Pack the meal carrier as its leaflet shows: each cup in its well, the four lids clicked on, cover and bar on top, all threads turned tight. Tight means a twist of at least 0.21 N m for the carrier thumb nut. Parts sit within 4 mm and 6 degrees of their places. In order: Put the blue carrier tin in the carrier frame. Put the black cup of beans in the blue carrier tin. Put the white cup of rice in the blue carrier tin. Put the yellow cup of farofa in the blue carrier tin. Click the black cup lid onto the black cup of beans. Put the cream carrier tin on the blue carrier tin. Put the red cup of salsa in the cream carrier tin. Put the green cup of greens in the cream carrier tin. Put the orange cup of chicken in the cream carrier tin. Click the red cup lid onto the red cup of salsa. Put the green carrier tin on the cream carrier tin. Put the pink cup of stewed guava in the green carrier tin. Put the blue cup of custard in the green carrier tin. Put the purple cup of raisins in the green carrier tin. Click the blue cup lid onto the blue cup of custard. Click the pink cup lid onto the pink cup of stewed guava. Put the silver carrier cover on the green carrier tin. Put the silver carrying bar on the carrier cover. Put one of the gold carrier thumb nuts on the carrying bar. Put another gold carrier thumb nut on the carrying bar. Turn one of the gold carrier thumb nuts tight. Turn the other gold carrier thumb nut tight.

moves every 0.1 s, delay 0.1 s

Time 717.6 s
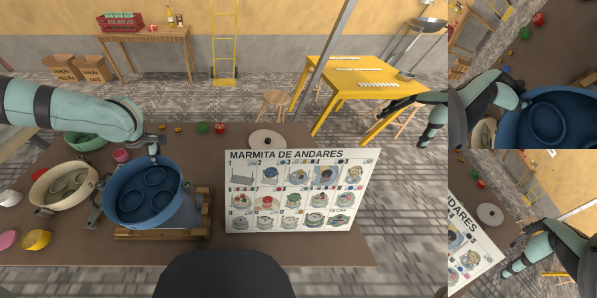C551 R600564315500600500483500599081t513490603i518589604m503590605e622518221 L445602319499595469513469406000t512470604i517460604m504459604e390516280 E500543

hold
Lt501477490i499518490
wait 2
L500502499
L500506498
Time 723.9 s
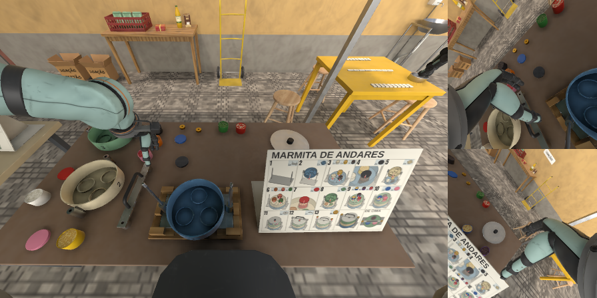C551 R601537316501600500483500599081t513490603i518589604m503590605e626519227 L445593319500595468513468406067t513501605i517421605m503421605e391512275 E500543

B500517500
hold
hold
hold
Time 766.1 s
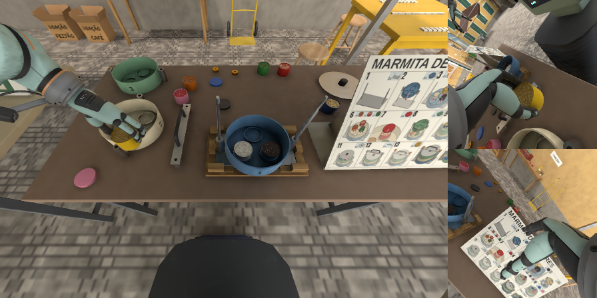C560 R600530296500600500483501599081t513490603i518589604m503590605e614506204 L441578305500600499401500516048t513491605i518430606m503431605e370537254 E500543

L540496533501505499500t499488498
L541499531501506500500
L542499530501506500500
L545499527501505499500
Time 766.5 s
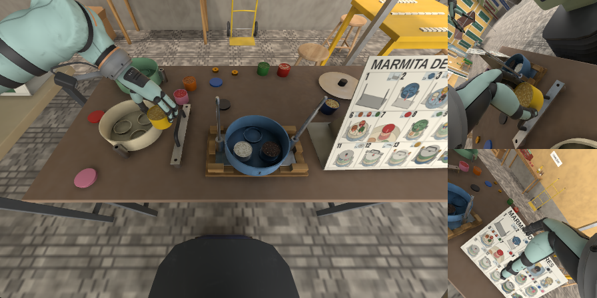C560 R600530296501600500483500599081t513490603i518589604m503590605e614506203 L459577320499600499403500525048t512491604i518430606m503431605e384543277 E500543

L547499522501506499500
L548500516501506500500
L550499512502505499500
L551499505502505499500e544499520
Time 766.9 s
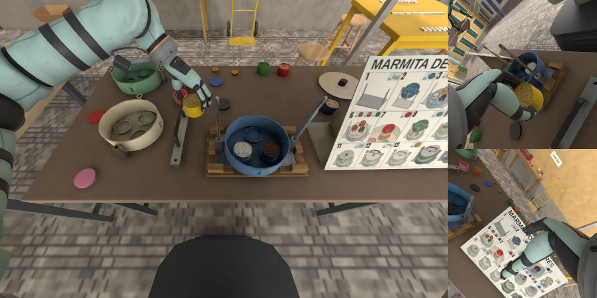C560 R600530296500600500483500599081t513490603i518589604m503590605e614506203 L480577329499600499406500534048t511491604i518430606m503431605e403546292 E500543

L551500499501505499500t502488499
L551500494501505499500
L551501490501505499500
L550506489501506499500
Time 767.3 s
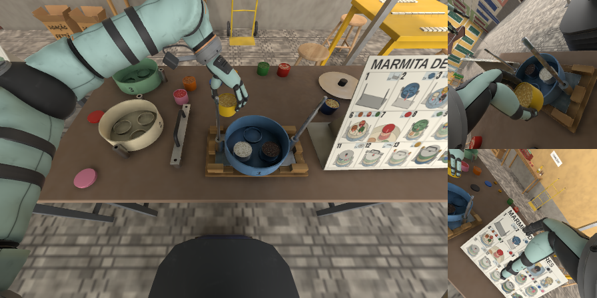C560 R600530296500600500483500599081t513490603i518589604m503590605e614506203 L503577329499600499409500542048t512491604i518430606m503431605e422545299 E500543

L547512490501506499500
L534521492501505499500
L520528494501503499500
L508525497
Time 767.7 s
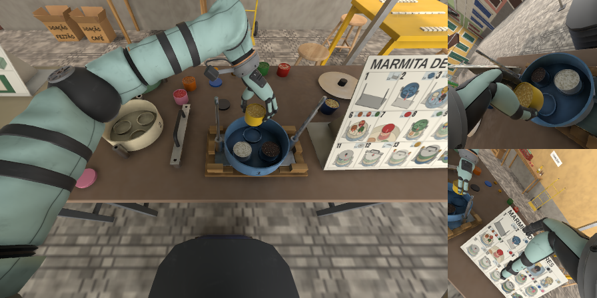C560 R600530296500600500483500599081t513490603i518589604m503590605e613506203 L521584325499600500413499549048t513491604i518430606m503431605e439548302 E500543

L502516498500501499500
L499507499
L499501499
hold
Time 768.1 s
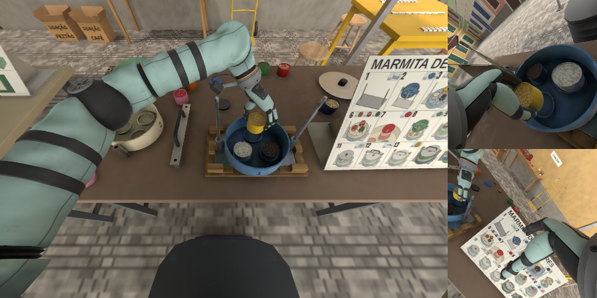C560 R600530296500600500483500599081t513490603i518589604m503590605e614506203 L523591325500600500414500550048t513491604i518430606m503431605e442553301 E500543

hold
hold
Lt500488499
L498498499
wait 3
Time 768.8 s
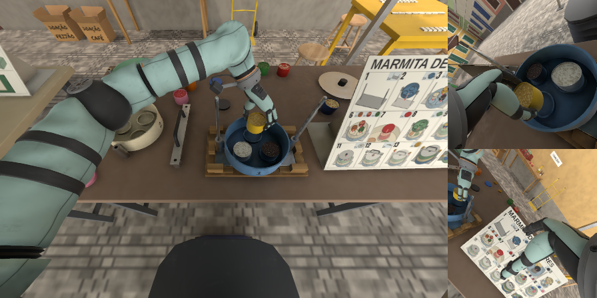C560 R600530296500600500483500599081t513490603i518589604m503590605e614506203 L522591325500600500413500550048t512491604i518430606m503431605e442554301 E500543

L498503498e499500500
L497509498
L498514499
L498518499
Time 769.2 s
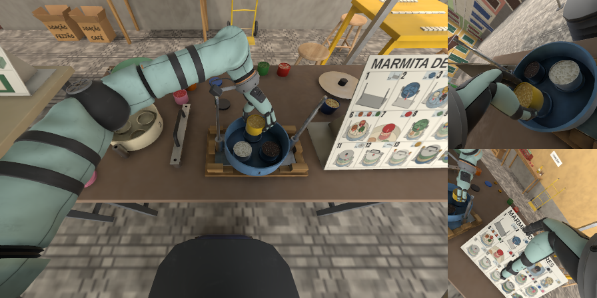C560 R600530296500600500483500599081t513490603i518589604m503590605e614506203 L522594325500600500414500550048t512491604i518430606m503431605e441554301 E500543

L498515498
L499510498
L499507498
L499505499
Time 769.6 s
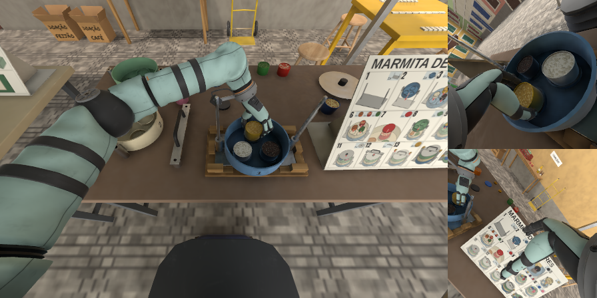C560 R600530296500600500483500599081t513490603i518589604m503590605e614506203 L522601324500600500413500550048t512491604i518430606m503431605e441558301 E500543

L499503499
L499500499
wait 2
Lt500494500i500504500m500503500
Lt500499500i500500501m500501500
Lt500501500i500499500m500499500
Lt500501500i500498500m500498500
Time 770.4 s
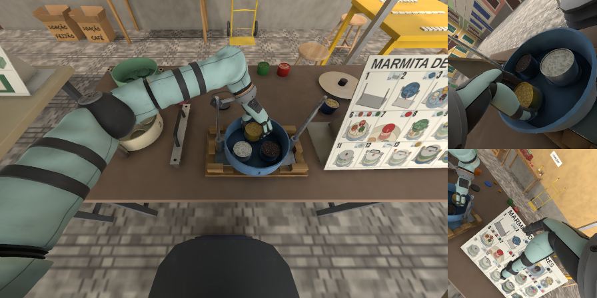C560 R600530296500600500483500599081t513490603i518589604m503590605e614506203 L522602325500600500413500550050t512492604i518429606m503430605e441560301 E500543

Lt500502500i500498500m500497500
Lt500503500i500497500m500497500
Lt500508500i500492500m500492500
Lt501511500i500489499m500489500
Li500492499
hold
